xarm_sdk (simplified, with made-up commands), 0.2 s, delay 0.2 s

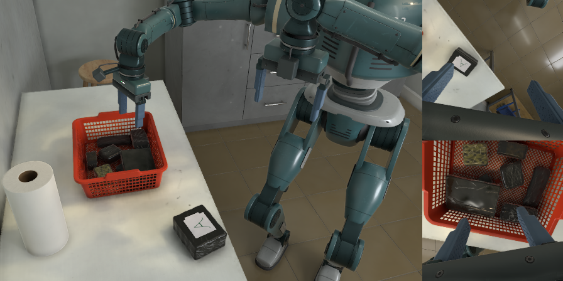R 410 -483 167, 8 -3 -100, -29 -96 1, 70. L 412 -61 361, 0 0 -100, 0 100 0, 110. Camera 1080 142 769, -70 -39 -60, -52 85 6
right.set_servo_cartesian([410.2, -482.9, 167.1, 179.5, -5.1, -16.9])
right.set_gripper_position(541)
left.set_servo_cartesian([411.9, -61.2, 360.7, 180.0, 0.0, 180.0])
left.set_gripper_position(850)

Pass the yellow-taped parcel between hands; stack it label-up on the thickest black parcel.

right.set_servo_cartesian([487.4, -487.6, 125.7, 179.3, -7.5, -24.3])
left.set_servo_cartesian([412.1, -60.6, 360.5, 180.0, 0.0, 180.0])
